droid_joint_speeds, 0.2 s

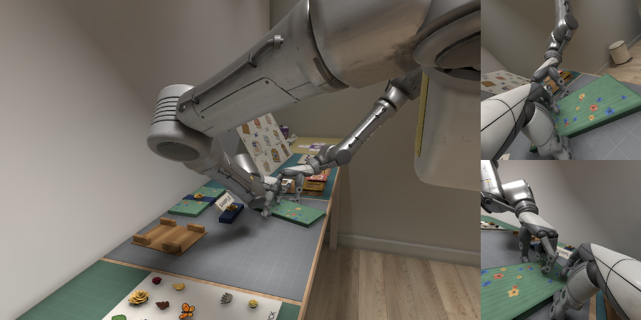R joints 32 77 -81 108 75 15 11, 535 -327 16, 14 49 -86, 84 39 37, 18, tips 16 26 122, 18 73 124, 7 47 80, -11 44 71. L joints 74 9 -110 75 32 -1 48, 526 -255 11, 0 -25 -97, -5 97 -25, 30, tips 14 -18 122, 16 -82 123, 7 -47 80, -11 -44 71. Torso joints 785. Camera 97 541 426, 55 -79 -27, -83 -56 -4

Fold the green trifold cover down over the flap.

[0.07, 0.01, -0.09, -0.02, -0.10, 0.03, 0.12, 0.99, 0.001, 0.007, 0.000, 0.000, 0.000, 0.000, 0.000, 0.000, 0.000, 0.000, 0.000, 0.000, 0.00, 0.00, 0.00, 0.00, 0.00, 0.00, 0.00, 0.85, 0.000, 0.000, 0.000, 0.000, 0.000, 0.000, 0.000, 0.000, 0.000, 0.000, 0.000, 0.000, 0.001]
